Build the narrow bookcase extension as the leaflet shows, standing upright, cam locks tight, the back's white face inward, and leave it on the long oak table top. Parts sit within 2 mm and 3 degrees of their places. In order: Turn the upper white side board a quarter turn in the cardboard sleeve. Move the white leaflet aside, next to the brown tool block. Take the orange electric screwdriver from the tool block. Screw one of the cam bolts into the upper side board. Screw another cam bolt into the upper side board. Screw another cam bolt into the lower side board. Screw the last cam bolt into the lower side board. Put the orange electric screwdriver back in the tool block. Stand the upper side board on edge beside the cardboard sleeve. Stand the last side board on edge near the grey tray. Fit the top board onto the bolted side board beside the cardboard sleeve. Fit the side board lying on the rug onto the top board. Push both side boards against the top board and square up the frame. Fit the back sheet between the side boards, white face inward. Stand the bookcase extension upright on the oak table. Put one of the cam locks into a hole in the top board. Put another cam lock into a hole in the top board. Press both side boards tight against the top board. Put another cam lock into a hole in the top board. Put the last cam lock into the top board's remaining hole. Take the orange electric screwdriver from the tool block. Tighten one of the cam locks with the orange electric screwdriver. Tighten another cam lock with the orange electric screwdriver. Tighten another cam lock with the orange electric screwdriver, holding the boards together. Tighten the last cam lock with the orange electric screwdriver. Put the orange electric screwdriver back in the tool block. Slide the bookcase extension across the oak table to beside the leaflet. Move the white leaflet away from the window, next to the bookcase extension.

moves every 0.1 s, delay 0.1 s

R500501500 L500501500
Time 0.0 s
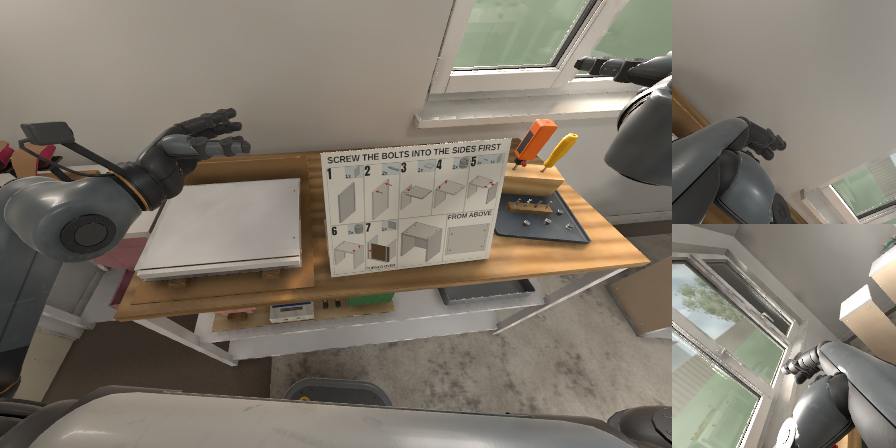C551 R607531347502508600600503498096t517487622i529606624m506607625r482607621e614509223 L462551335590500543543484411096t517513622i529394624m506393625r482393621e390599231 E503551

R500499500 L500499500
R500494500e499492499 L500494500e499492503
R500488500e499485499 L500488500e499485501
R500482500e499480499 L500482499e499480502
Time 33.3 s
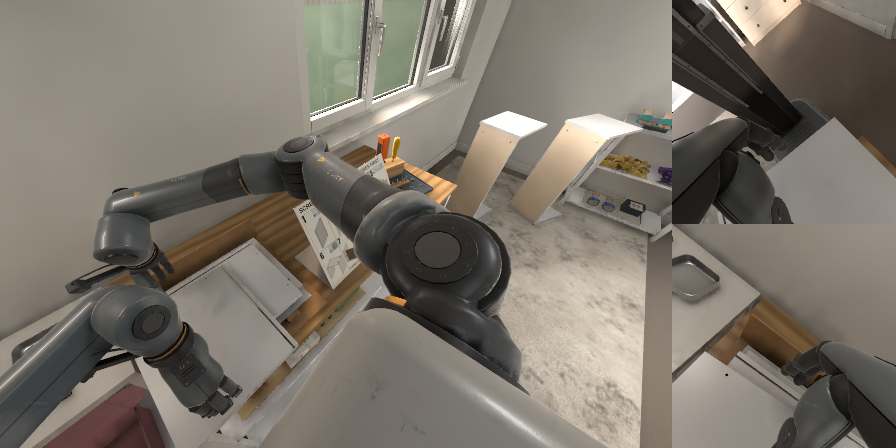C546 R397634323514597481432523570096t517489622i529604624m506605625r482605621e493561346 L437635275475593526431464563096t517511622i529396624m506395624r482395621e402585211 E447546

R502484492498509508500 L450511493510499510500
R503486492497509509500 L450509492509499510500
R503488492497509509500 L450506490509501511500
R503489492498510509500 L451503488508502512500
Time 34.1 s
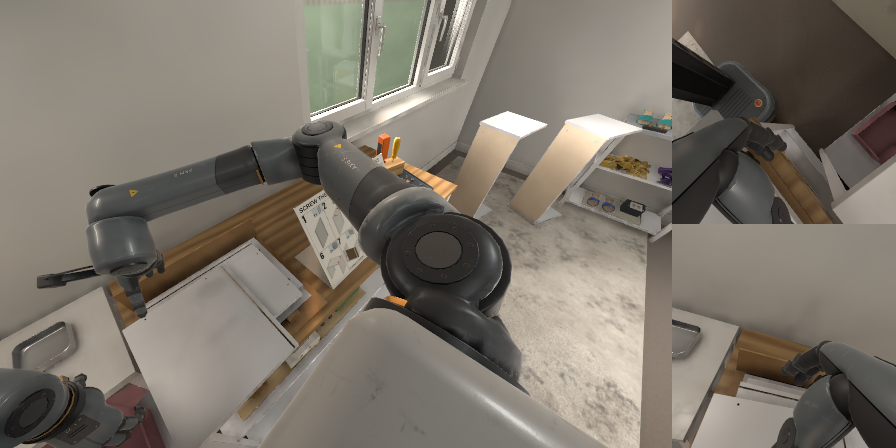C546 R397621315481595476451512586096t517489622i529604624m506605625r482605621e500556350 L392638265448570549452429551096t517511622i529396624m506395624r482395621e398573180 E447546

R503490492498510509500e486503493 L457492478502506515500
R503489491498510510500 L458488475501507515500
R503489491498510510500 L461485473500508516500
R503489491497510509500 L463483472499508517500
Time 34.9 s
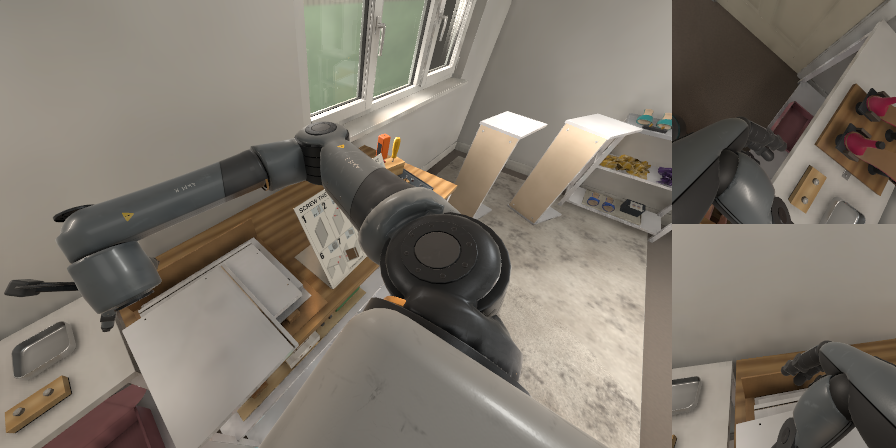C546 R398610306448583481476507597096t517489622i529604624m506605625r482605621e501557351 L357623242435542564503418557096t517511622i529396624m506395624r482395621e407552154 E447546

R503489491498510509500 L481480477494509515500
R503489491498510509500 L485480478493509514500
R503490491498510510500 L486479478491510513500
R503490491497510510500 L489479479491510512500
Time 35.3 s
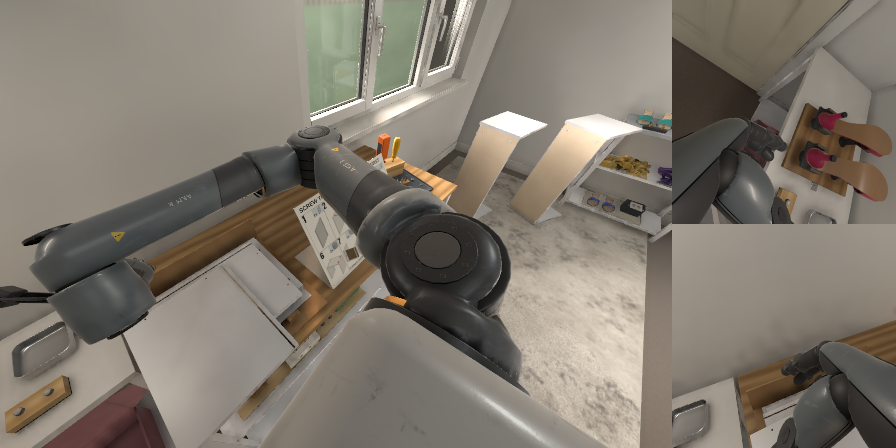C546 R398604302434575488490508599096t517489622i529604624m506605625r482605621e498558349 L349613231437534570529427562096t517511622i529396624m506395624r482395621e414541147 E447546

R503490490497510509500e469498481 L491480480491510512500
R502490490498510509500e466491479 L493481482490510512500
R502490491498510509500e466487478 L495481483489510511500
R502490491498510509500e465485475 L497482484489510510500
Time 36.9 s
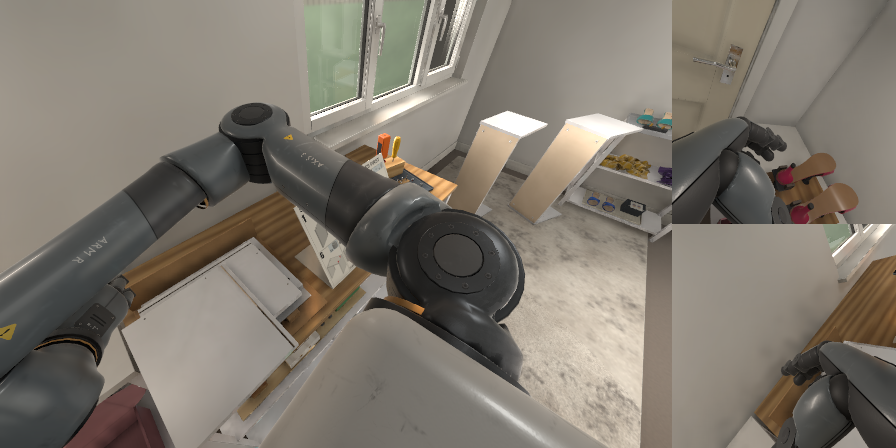C546 R399590290412546514524519595096t517489622i529604624m506605625r482605621e479544335 L345590209453546576578482559096t517511622i529396624m506395624r482395621e440512143 E447546

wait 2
L500499503
R501500503
L500499503
L501499503
hold
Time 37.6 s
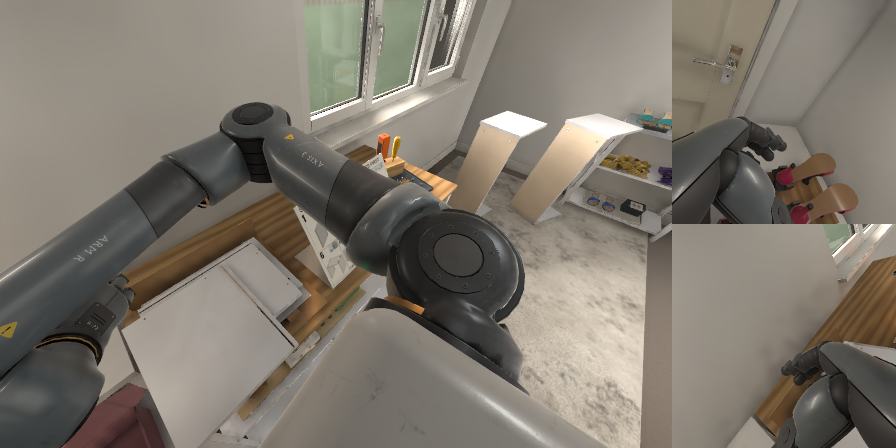C546 R399590290412546514524519595096t517489622i529604624m506605625r482605621e479544336 L345590209453546576578481559096t517511622i529396624m506395624r482395621e440512143 E447546

hold
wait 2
B500500496
B500500490
B500500483
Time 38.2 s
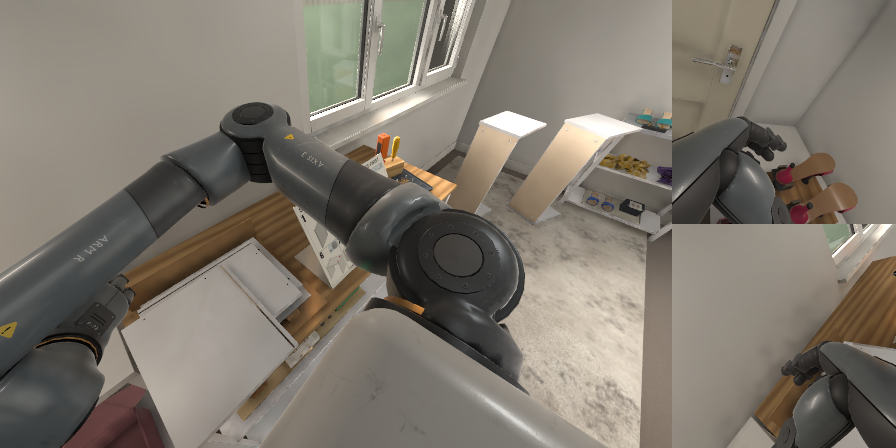C546 R399590290412546514524518595096t517489622i529604624m506605625r482605621e479544336 L345590209453546576578481559096t517511622i529396624m506395624r482395621e441512143 E447546

B500500477
L500499504 B500500472
R501501503 L500499504 B500500466
L500500504 B500500461
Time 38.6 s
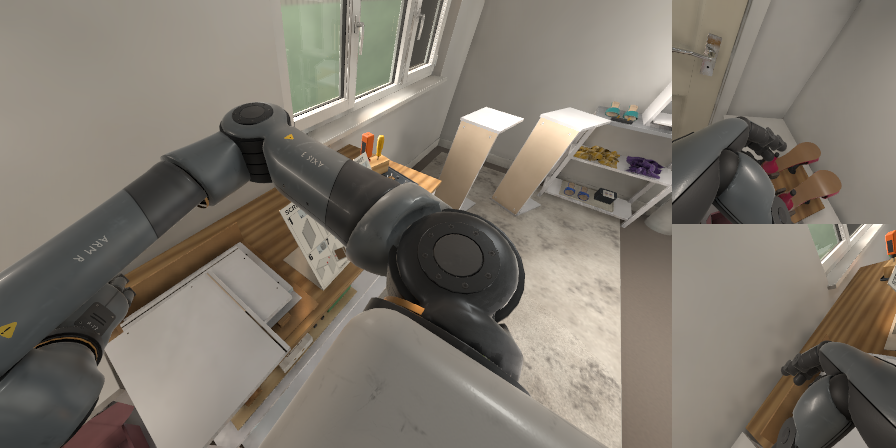C546 R399590290412546514524518595096t517489622i529604624m506605625r482605621e478544335 L345589210453546576578481559096t517511622i529396624m506395624r482395621e442512142 E447546

B500500456
B500500452
R502501503 B500500447
B500500442
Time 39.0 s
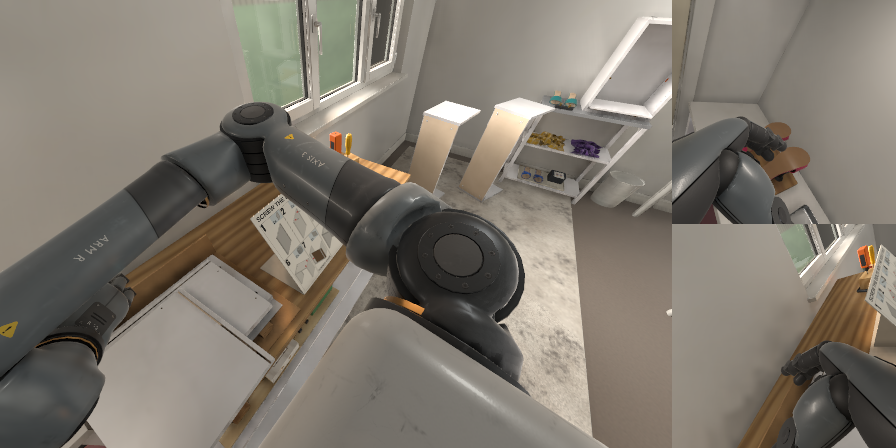C546 R399590291412546514524518595096t517489622i529604624m506605625r482605621e477544335 L345590210453546576578481559096t517511622i529396624m506395624r482395621e442512142 E447546

B500500437
B500500433
L500499504 B500500430
B500500427
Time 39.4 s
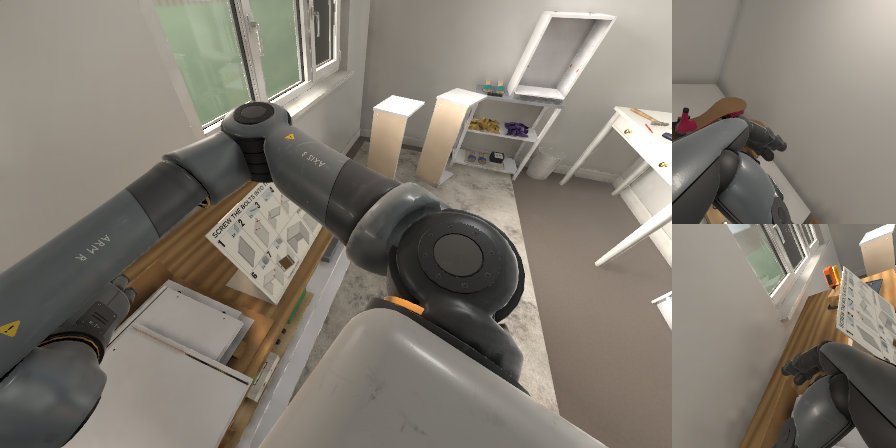C546 R399590291412546514524518595096t517489622i529604624m506605625r482605621e477544335 L345590210453546576578481559096t517511622i529396624m506395624r482395621e443512141 E447546

B500500423
B500500420
R501500503 B500500418
L501500503 B500500417
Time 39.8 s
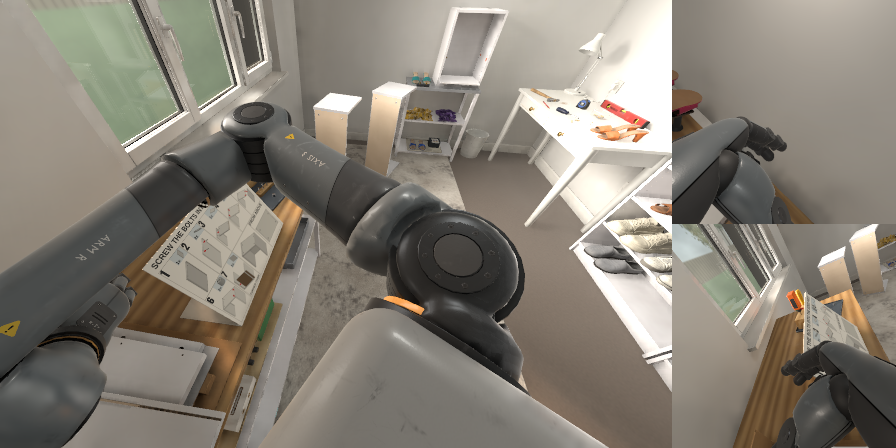C546 R399590291412546514524518595096t517489622i529604624m506605625r482605621e476544335 L345589210453546576578481559096t517511622i529396624m506395624r482395621e443512141 E447546

B500500415
L498503502500501500500 B501500406
R491507504 B501500409
B500500413
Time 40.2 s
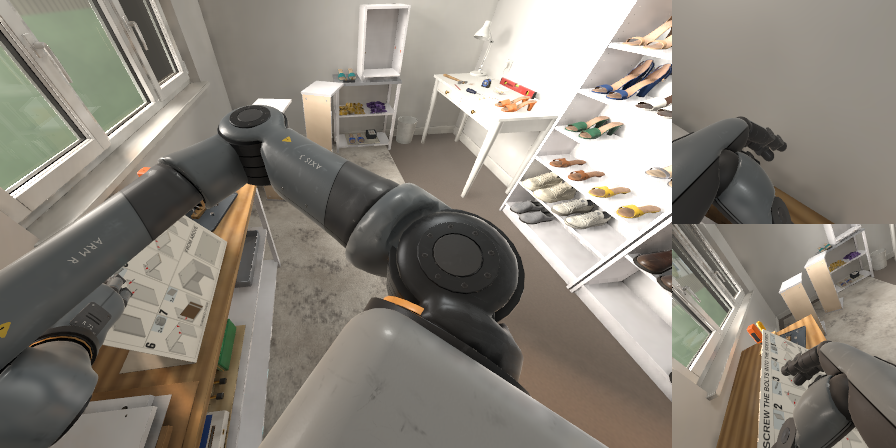C546 R393589291411544514524519595096t517489622i529604624m506605625r482605621e464545332 L339587210453545576579483559096t517511622i529396624m506395624r482395621e430514139 E447547

B500500414
B500500415
B499501417
B499501417
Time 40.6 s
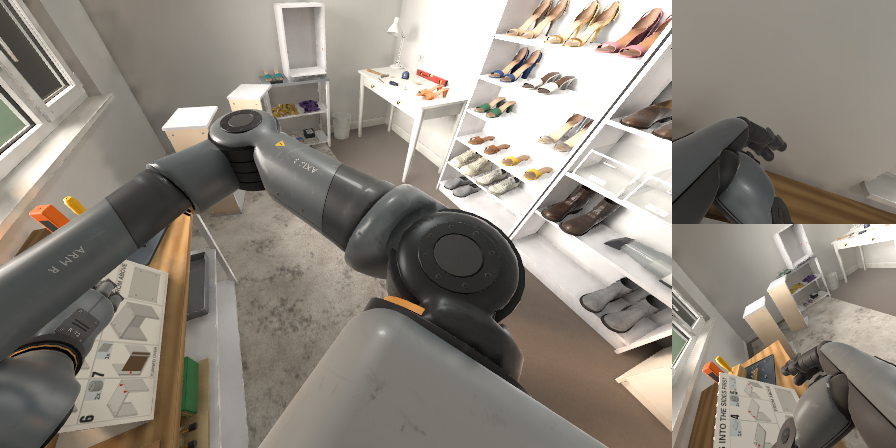C546 R391590289412546514524518595096t517489622i529604624m506605625r482605621e466545330 L337590208454545577579481558096t517511622i529396624m506395624r482395621e431515140 E447546

L499498508 B500501419
B500501422
B500501425
B500501429
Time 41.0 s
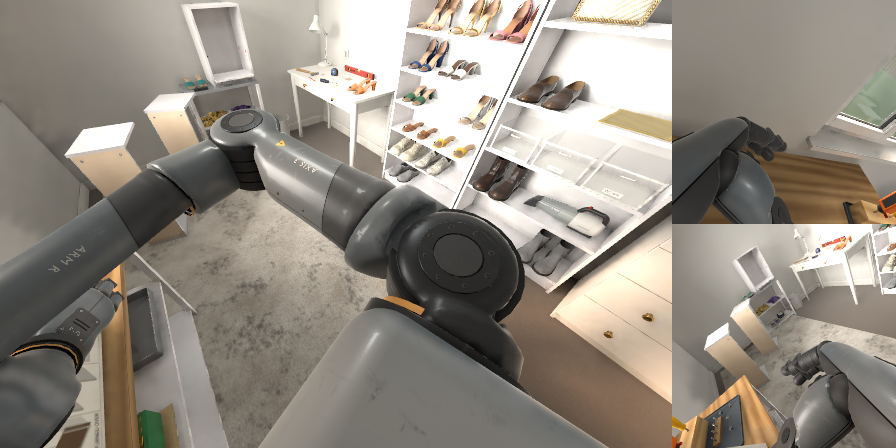C546 R391590289412546513524519595096t517489622i529604624m506605625r482605621e465545328 L337590208454546576579482559096t517511622i529396624m506395624r482395621e430515137 E447546

L500499501 B500501432
B500501435
R498502501 B501501439
L497501500 B502501439
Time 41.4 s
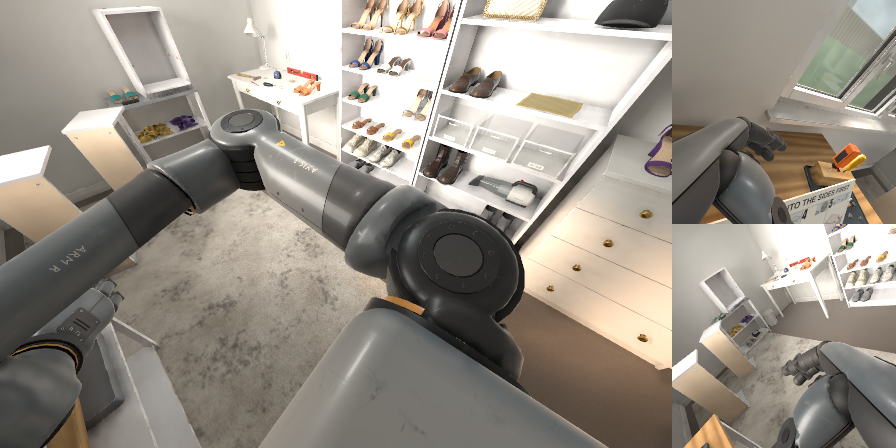C546 R391590289412545513524519595096t517489622i529604624m506605625r482605621e466545329 L337589208454546576579482559096t517511622i529396624m506395624r482395621e429515138 E447546

B502501441
B502501447
B501501456
B500501465
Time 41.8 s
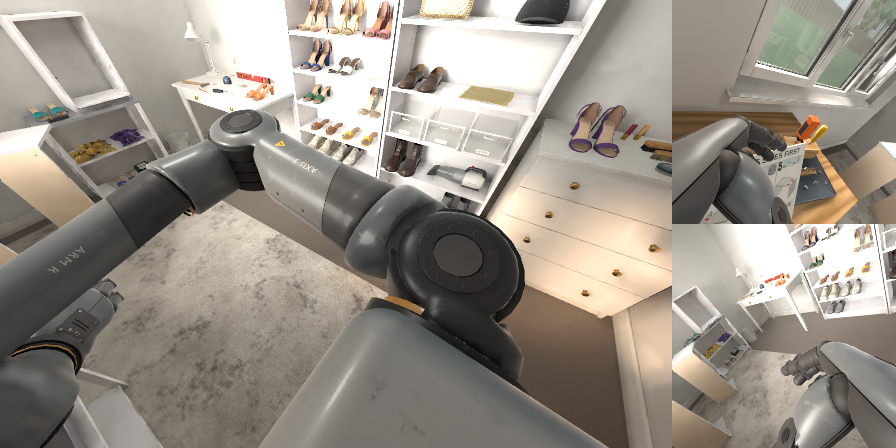C546 R391590289412545514524519595096t517489622i529604624m506605625r482605621e466545329 L337590208454546576579482559096t517511622i529396624m506395624r482395621e429515139 E447546

L499500499 B500500473
R499501497 B501500480
B501500485
L496501502500499500500 B501500488
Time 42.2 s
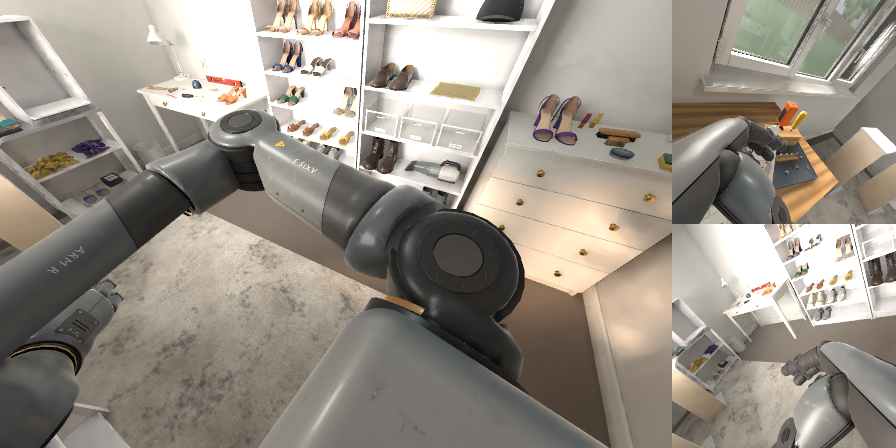C546 R391590288412545513524519595096t517489622i529604624m506605625r482605621e467545330 L337589207454545576579482559096t517511622i529396624m506395624r482395621e428515140 E447546

R497502501 B500500492
B501500497
B505500500
B511500500
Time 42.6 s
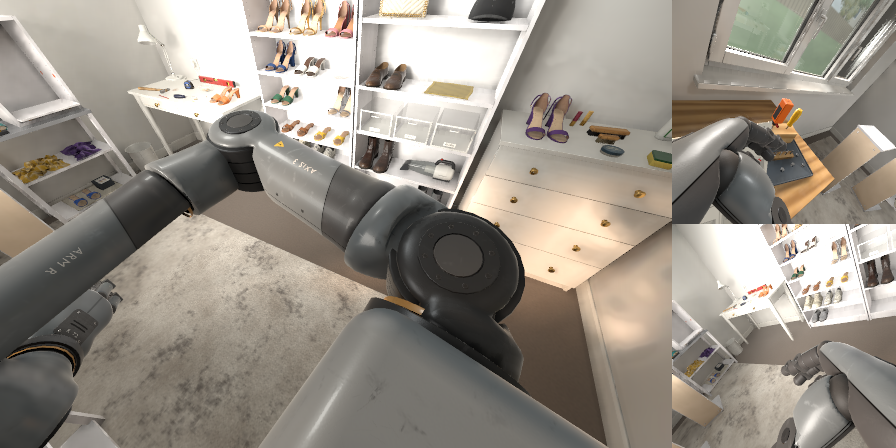C546 R391590288412545514524519595096t517489622i529604624m506605625r482605621e467545329 L337589207453545576578482560096t517511622i529396624m506395624r482395621e428515140 E447546

B517500500
B524500499
B530500499
B535500497
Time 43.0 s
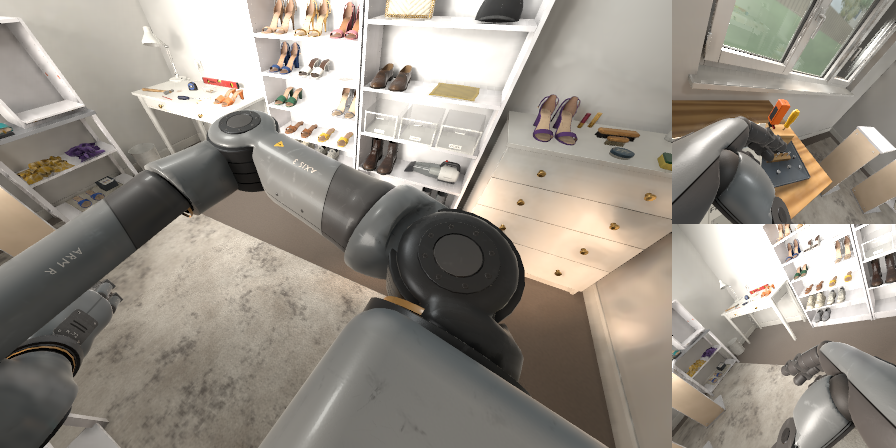C546 R391589288412545514524518595096t517489622i529604624m506605625r482605621e468546329 L337589207453545576578482559096t517511622i529396624m506395624r482395621e428515140 E447546

B538500495
L497501502 B542500495
B548499495
B553499496
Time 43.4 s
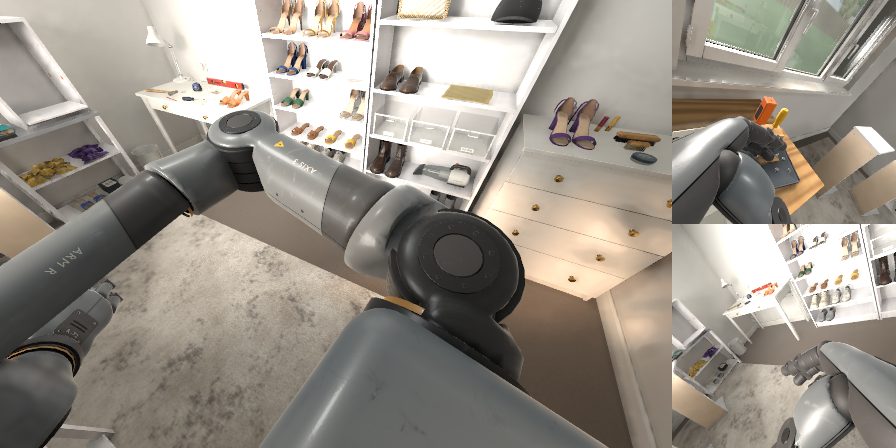C546 R391589288412545514524518595096t517489622i529604624m506605625r482605621e469546328 L337589207453545576578482559096t517511622i529396624m506395624r482395621e429515139 E447546

B556499497
R498503501 B561499498
B565499496
L506498492 B567499500
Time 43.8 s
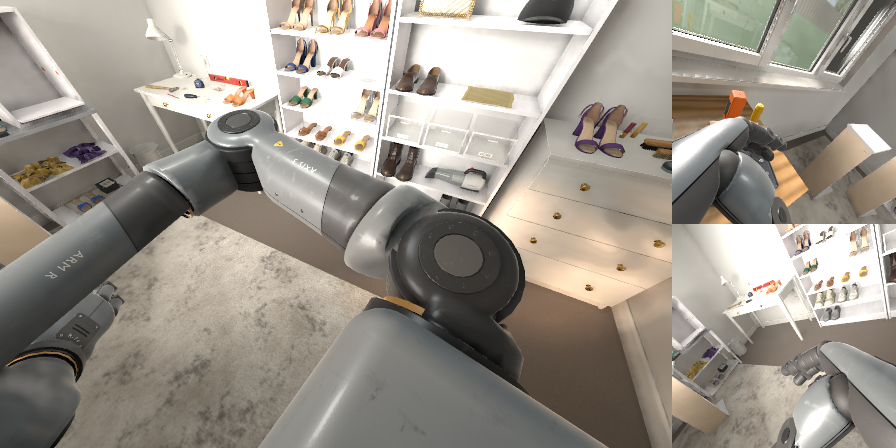C547 R395591285412546513524519595096t517489622i529604624m506605625r482605621e476545322 L341590205454546576578481559096t517511622i529396624m506395624r482395621e439514133 E447546

B568499501
B570499501
B572499501
B573500501
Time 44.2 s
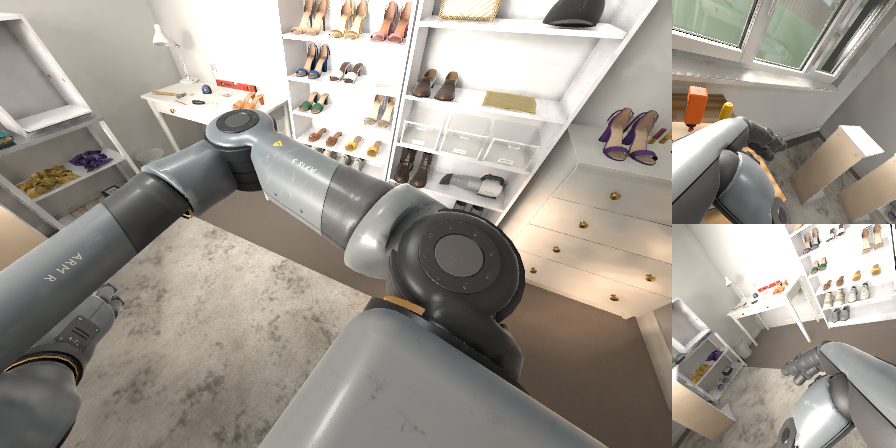C546 R395590285412545514524519595096t517489622i529604624m506605625r482605621e473545324 L341589204453545576578482559096t517511622i529396624m506395624r482395621e437513135 E447546

B573500502
B573500501
L503500499 B573500501
B572500501
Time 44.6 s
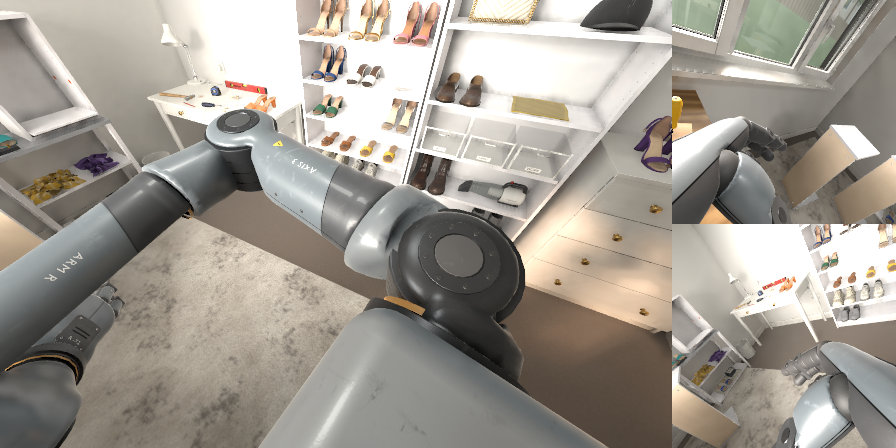C546 R395590285412545514524519595096t517489622i529604624m506605625r482605621e474545324 L341589204453545576578482559096t517511622i529396624m506395624r482395621e438513135 E447546

B570500500
B568500500
B566500500
B563500500
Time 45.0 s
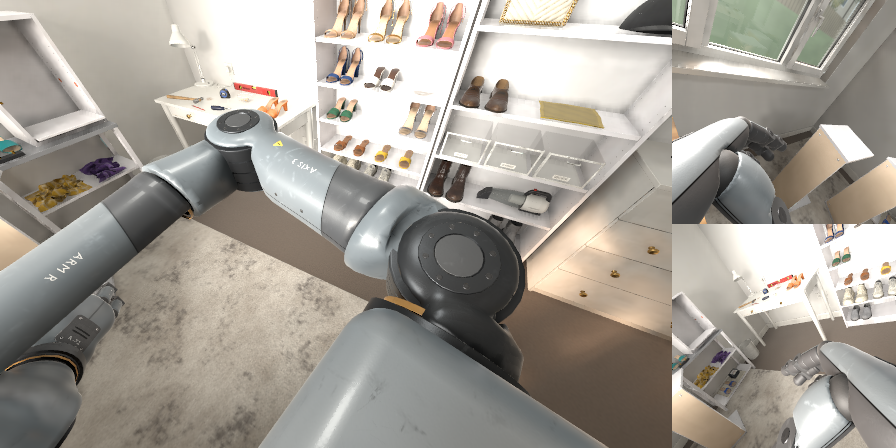C547 R395590285412546513524519595096t517489622i529604624m506605625r482605621e475545323 L341590204453546576578482559096t517511622i529396624m506395624r482395621e438513134 E447546

B560500500
B556500500
B552500500
B548500500
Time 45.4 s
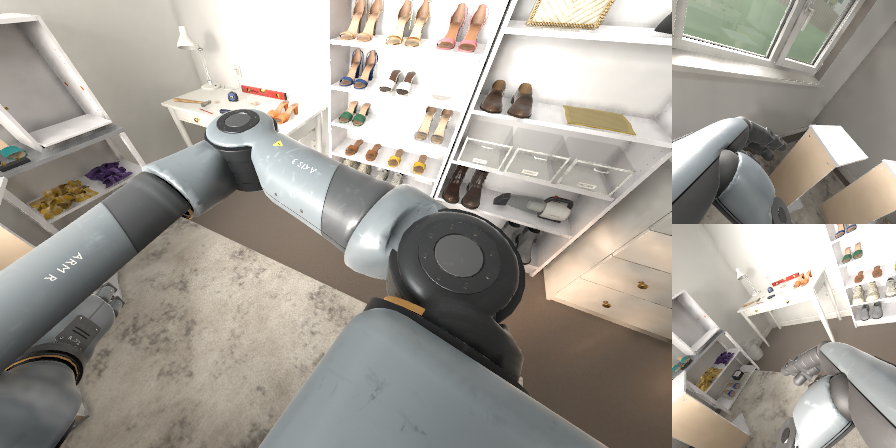C547 R395590285412546513524519595096t517489622i529604624m506605625r482605621e474545324 L341590204453546576578482559096t517511622i529396624m506395624r482395621e438513135 E447546

B543500500
B538500500
B533500500
B527500500
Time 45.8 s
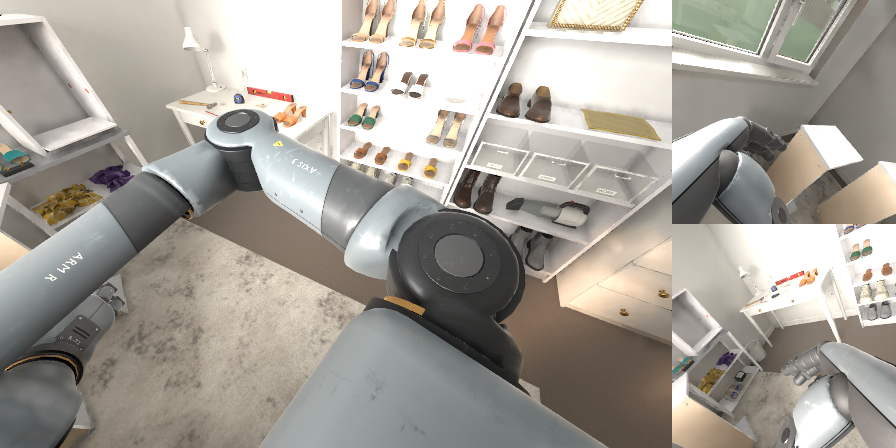C547 R395590285412546513524519595096t517489622i529604624m506605625r482605621e473545325 L341590204453546576578482559096t517511622i529396624m506395624r482395621e437513136 E447546

B521500500
B516500500
B510500500
hold
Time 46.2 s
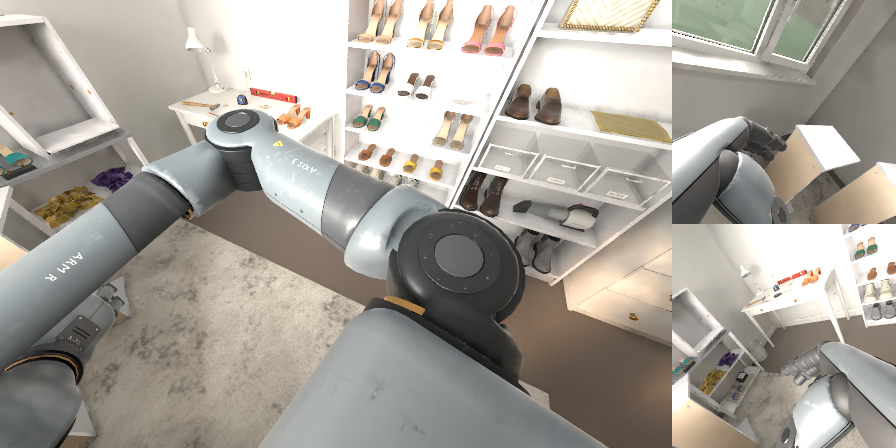C547 R395590285412546513524519595096t517489622i529604624m506605625r482605621e472545325 L341590204453546576578482559096t517511622i529396624m506395624r482395621e436513136 E447546

B501500502
B500500508
B500500516
B500500523
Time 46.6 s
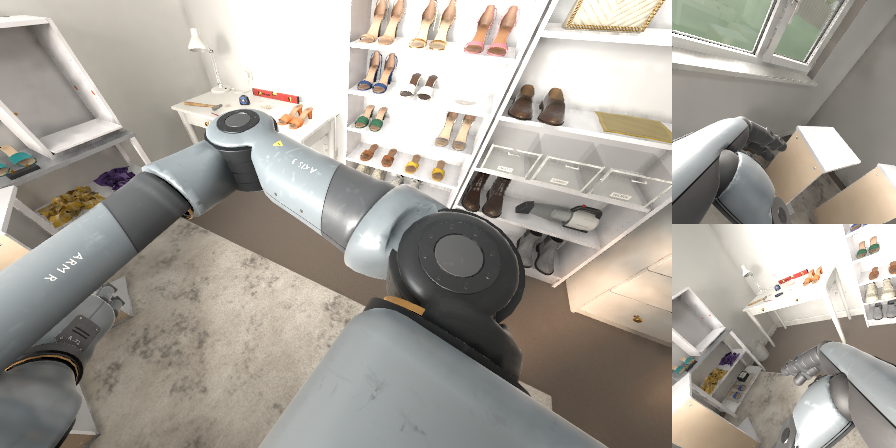C546 R395590285412545513524519595096t517489622i529604624m506605625r482605621e472545326 L341589204453545576578482559096t517511622i529396624m506395624r482395621e434513137 E447546

R499501499 B500500529
L500501498 B500500534
B500500540
B500500545
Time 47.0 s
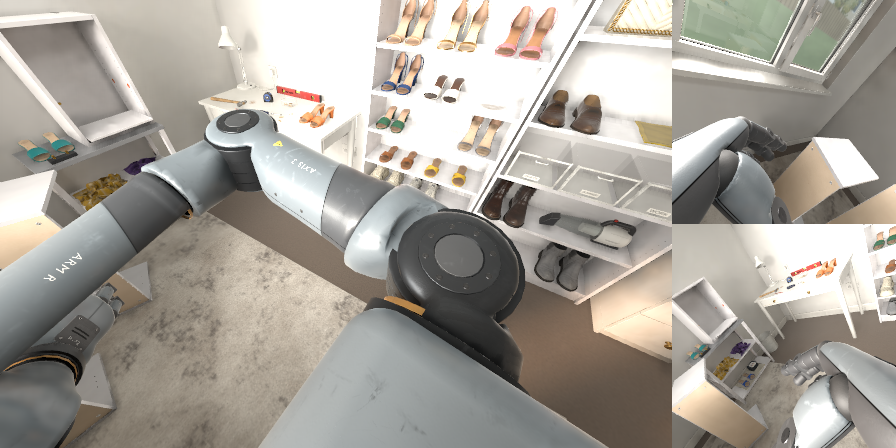C546 R395590285412546513524519595096t517489622i529604624m506605625r482605621e473545326 L341589204453545576578482559096t517511622i529396624m506395624r482395621e434513138 E447546

R500501499 B500500550
L500502499 B500500555
B500500560
B500500565
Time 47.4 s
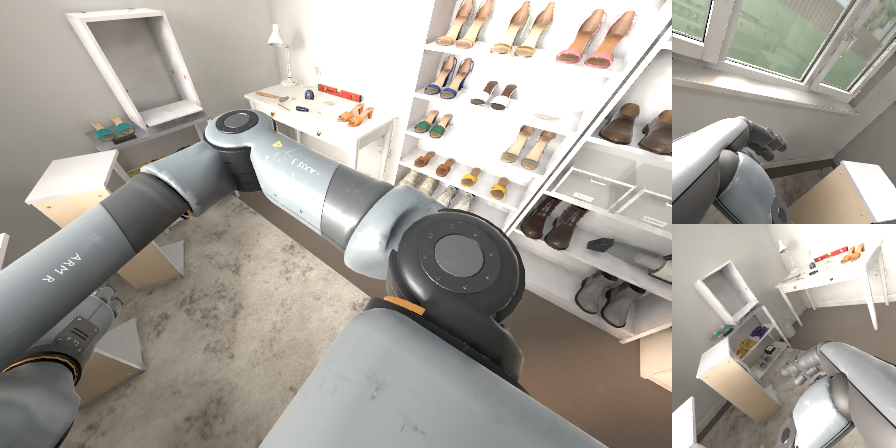C547 R395590285412546513524519595096t517489622i529604624m506605625r482605621e474545326 L341590204453546576578482559096t517511622i529396624m506395624r482395621e433513138 E447546

L501501499 B500500569
B500500573
B500500576
R500501499 B500500579
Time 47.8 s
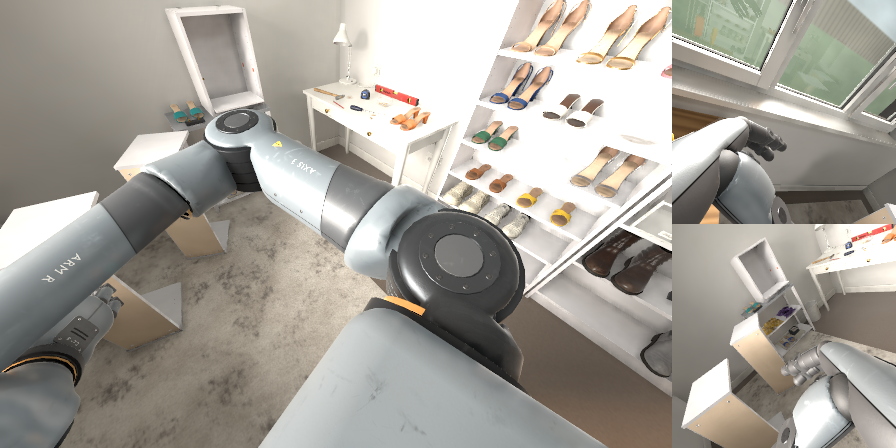C546 R395590285412545514524519595096t517489622i529604624m506605625r482605621e474545327 L341590204453545576578482559096t517511622i529396624m506395624r482395621e433513139 E447546

B500500581
B500500583
B500500584
L501501499 B500500585
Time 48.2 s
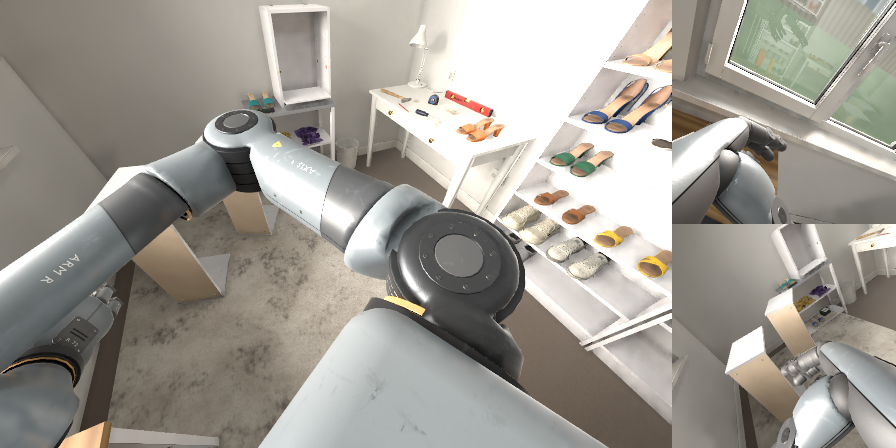C546 R394590285412546514524519595096t517489622i529604624m506605625r482605621e474545327 L341590204453545576578482559096t517511622i529396624m506395624r482395621e433513139 E447546

B500500586
B500500586
B500500585
B500500584
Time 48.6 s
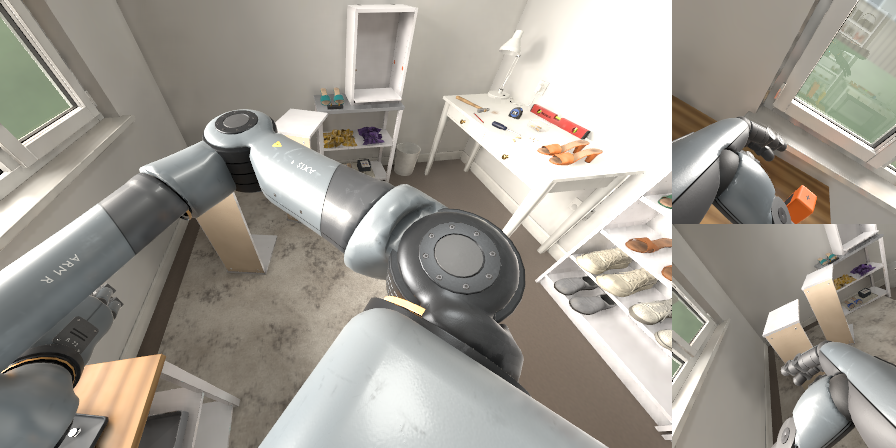C546 R394590285412546514524519595096t517489622i529604624m506605625r482605621e474545327 L341590204453545576578482559096t517511622i529396624m506395624r482395621e433513139 E447546

B500500583
B500500581
B500500578
B500500574
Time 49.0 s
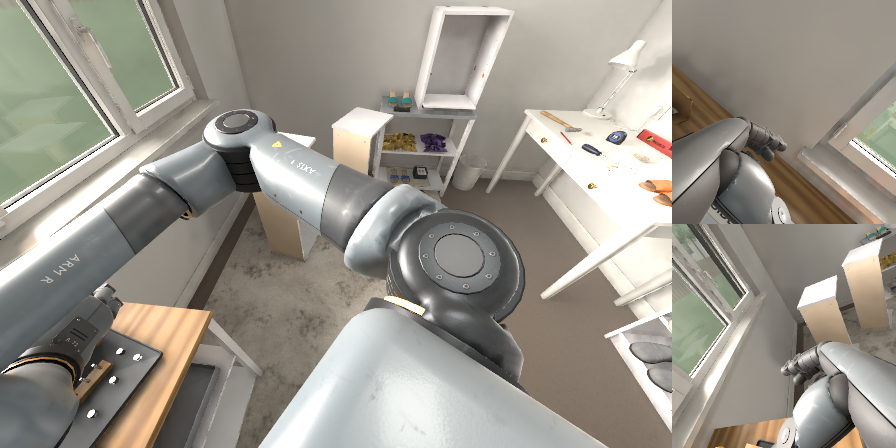C546 R394590285412546514524519595096t517489622i529604624m506605625r482605621e474545327 L341590204453545576578482559096t517511622i529396624m506395624r482395621e433513139 E447546

B500500571
B500500567
L500500501 B500500563
R501501501 B499500559
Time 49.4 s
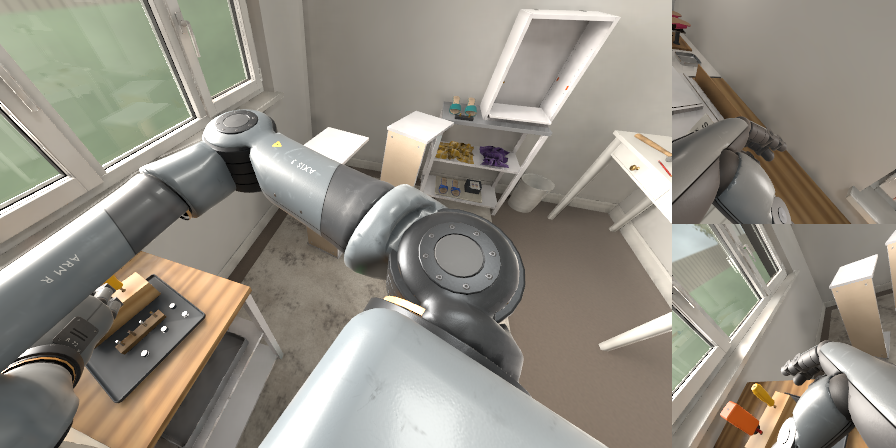C546 R394590285412546514524519595096t517489622i529604624m506605625r482605621e473545326 L341590204453545576578482559096t517511622i529396624m506395624r482395621e434513139 E447546

L501501501 B499500554
B500500549
B501500542
B500500537
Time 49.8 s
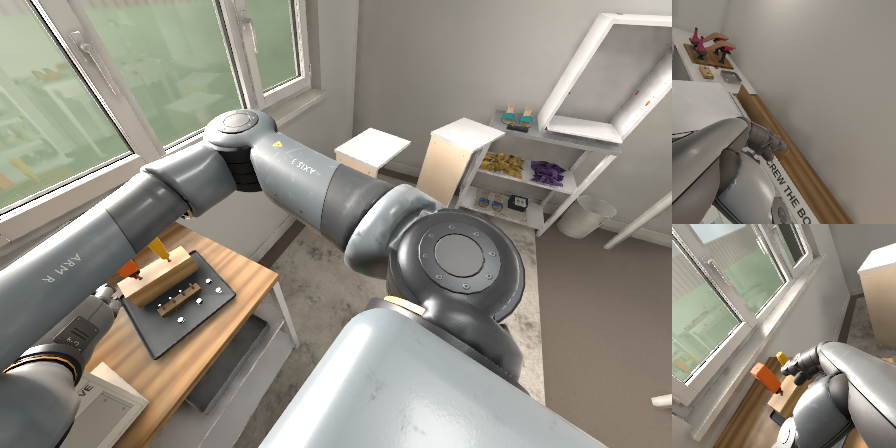C546 R395590285412545514524519595096t517489622i529604624m506605625r482605621e473545327 L341589204453545576578482559096t517511622i529396624m506395624r482395621e434513138 E447546

B500500531
L500501501 B500500525
B500500519
R501501501 B500500513
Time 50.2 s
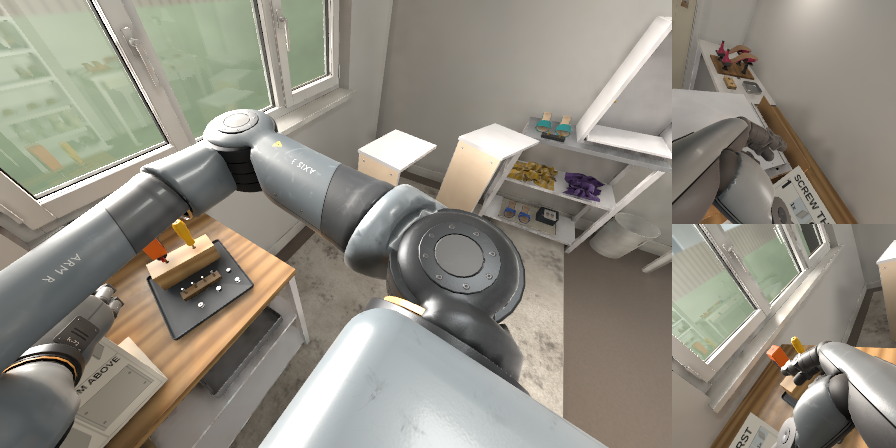C546 R395590285412545514524519595096t517489622i529604624m506605625r482605621e472545326 L341589204453545576578482559096t517511622i529396624m506395624r482395621e435513138 E447546

R501501502 L500502502 B500500507
hold
hold
L501501500
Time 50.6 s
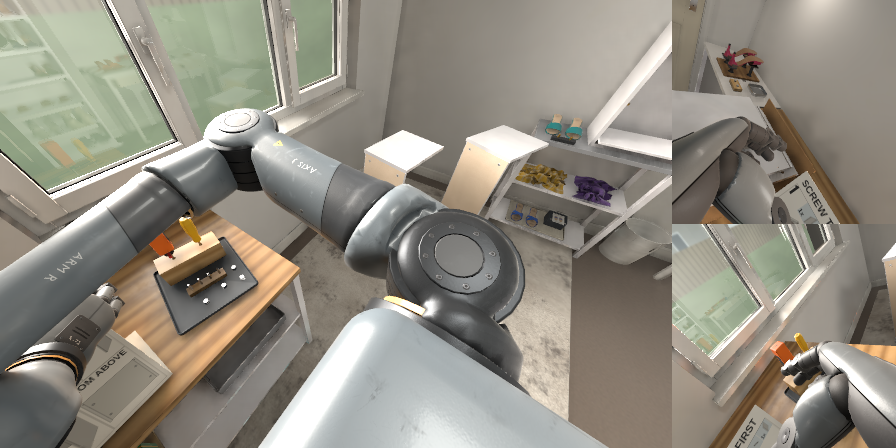C546 R395590285412545514524519595096t517489622i529604624m506605625r482605621e471545326 L341590205453545576578482559096t517511622i529396624m506395624r482395621e435513137 E447546

L501501499
hold
hold
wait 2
E505500
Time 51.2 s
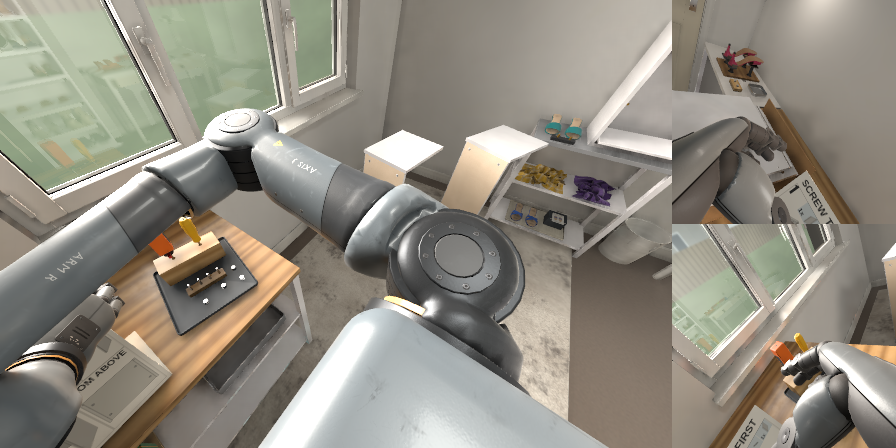C546 R395590285412545513524519595096t517489622i529604624m506605625r482605621e471545326 L341590204453545576578482559096t517511622i529396624m506395624r482395621e435513137 E447546

E524501
E552503
E585505
E615507
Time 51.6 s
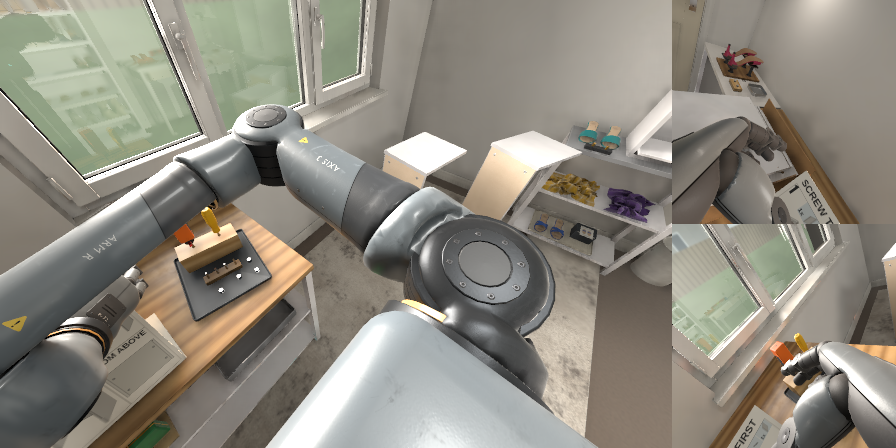C547 R403590299414545525536519591096t517489622i529604624m506605625r482605621e484545329 L339589225463545581585482549096t517511622i529396624m506395624r482395621e424513146 E455547

E637509
E650510
E652510
E644509
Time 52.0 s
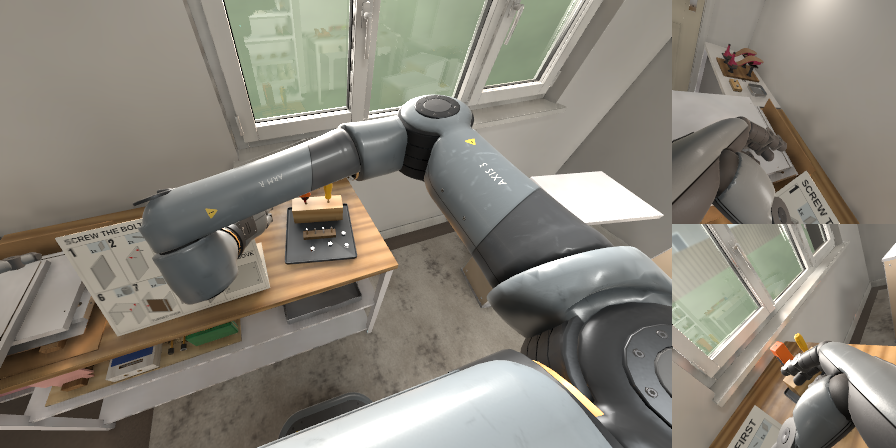C549 R457589342442545568581519556096t517489622i529604624m506605625r482605621e542544323 L364589317514545588598482494096t517511622i529396624m506395624r482395621e391512204 E488549

E625508
E598506
E564504
hold
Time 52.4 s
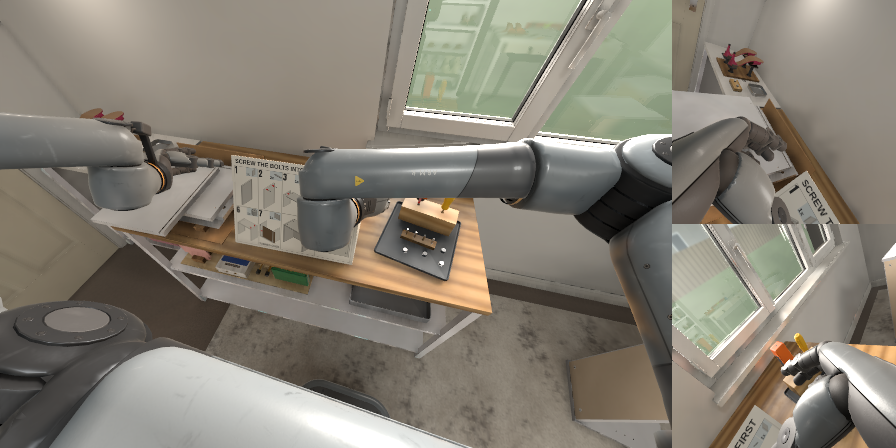C551 R520589350484545588598519508096t517489622i529604624m506605625r482605621e583544291 L426588375557545569582482445096t517511622i529396624m506395624r482395621e393512264 E518551

hold
hold
hold
hold
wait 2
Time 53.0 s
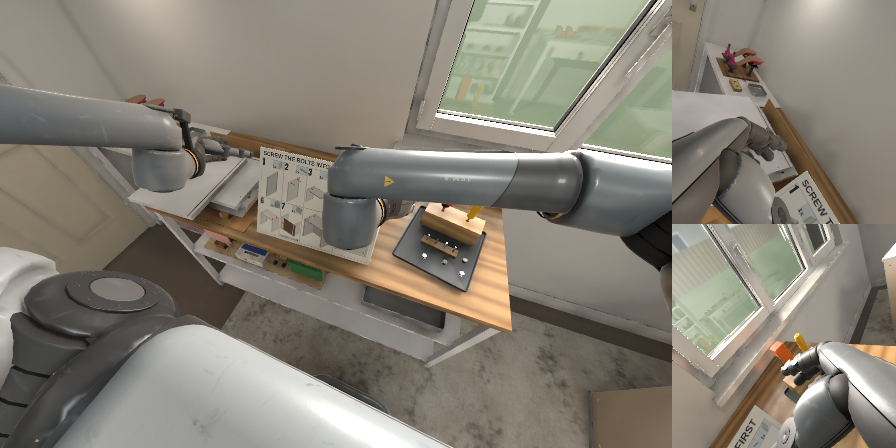C551 R529588348491545589598519500096t517489622i529604624m506605625r482605621e588544284 L437588380562545564577482439096t517511622i529396624m506395624r482395621e395512272 E523551

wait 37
R500505500e500502500 L500505500e501501498
R500512500e500509500 L500512500e501508498
R500519500e500516500 L500520500e501516498
R500525500e500520500 L500525500e500521499
R500527500e500522500 L500527500e499522500
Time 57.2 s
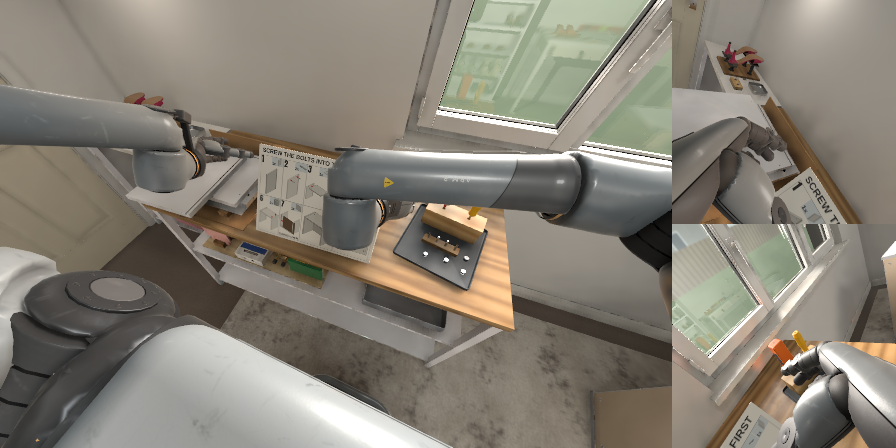C551 R529589348491545589598519500096t517489622i529604624m506605625r482605621e587544284 L437588381562545564577482439096t517511622i529396624m506395624r482395621e395512273 E523551

R500525500e500520500 L500525499e500520500
R500520500e500517500 L500521499e501517498
R500519499e501516499 L500519499e502516497
R501519499e501517499 L500519500e502517497
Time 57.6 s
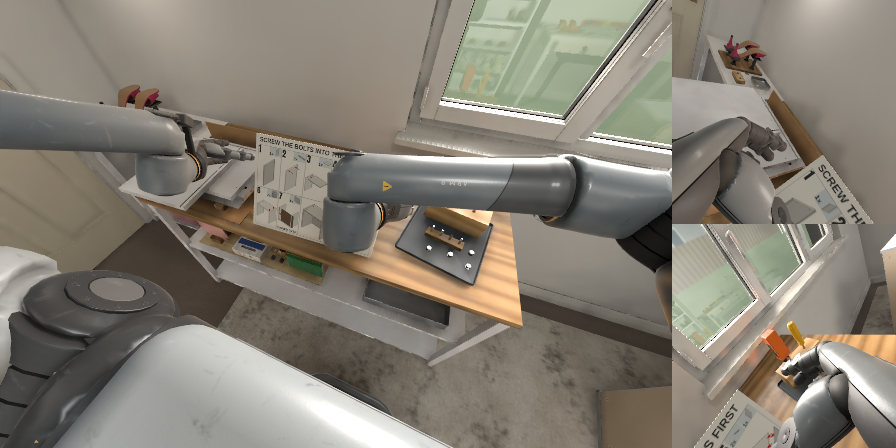C551 R529590348491545589598519500096t517489622i529604624m506605625r482605621e587545284 L437590380562545564577482439096t517511622i529396624m506395624r482395621e395513273 E523551

R500516500e501517499 L500517500e503516495
R500509500 L500509500e503508495
hold
hold
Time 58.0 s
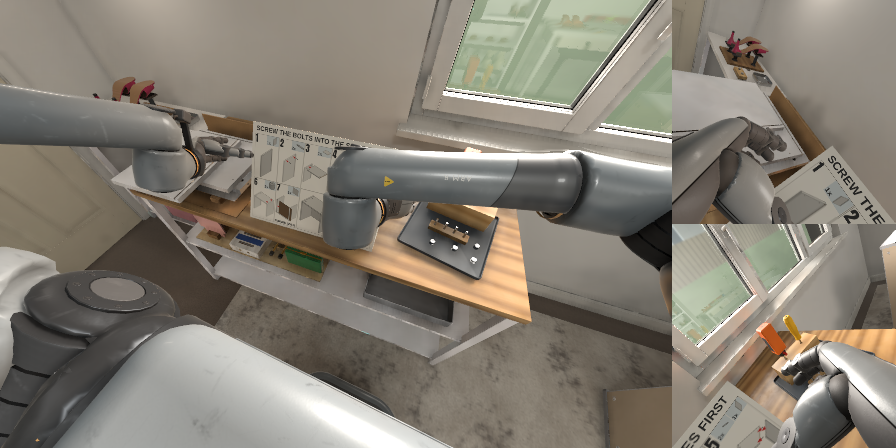C551 R529588348491546589598519500096t517489622i529604624m506605625r482605621e588543284 L437588380562545564577482439096t517511622i529396624m506395624r482395621e396512272 E523551

hold
hold
hold
hold
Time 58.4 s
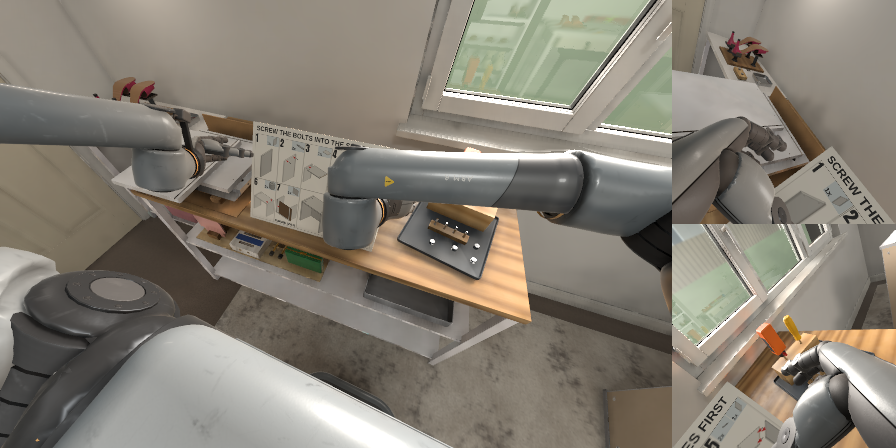C551 R529588348491545589598519500096t517489622i529604624m506605625r482605621e588544284 L437588380562545564577482439096t517511622i529396624m506395624r482395621e395512272 E523551

R500501500
R500503502 L500503501
R500509506e494492502 L501509505
R499516511e489489504 L503516510
R498522517e486489505 L504523515
